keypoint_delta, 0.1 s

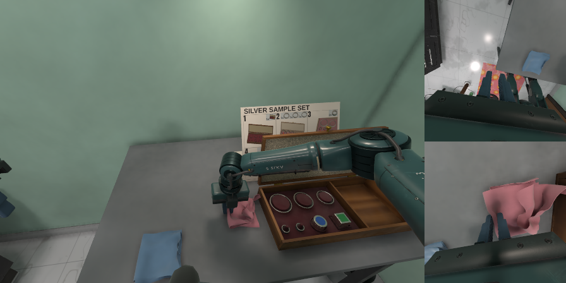R 54 547 335, 0 100 0, 99 0 11, 12. L -387 286 174, 0 100 -1, 99 0 14, 16. Base. Head -8 37. Camera 568, 0 60 80, 100 0 0

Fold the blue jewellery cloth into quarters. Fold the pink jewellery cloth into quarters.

R498502499492500500509501502 L500500500 B500500500
